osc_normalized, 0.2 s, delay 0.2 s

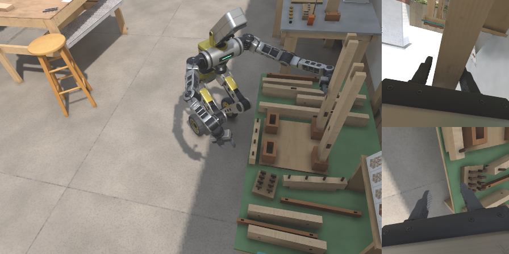R 623 -361 239, 21 35 -91, 65 65 40, 59. L 724 290 353, 69 -72 1, 72 69 -1, 52. Base. Camera 1371 -921 1459, -61 28 -74, 51 85 -10

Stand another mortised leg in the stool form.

[0.000, 0.000, 0.000, 0.000, 0.000, 0.000, -0.07, -0.105, 0.101, -0.003, 0.000, 0.000, 0.000, 0.06, 0.000, 0.000, 0.000]
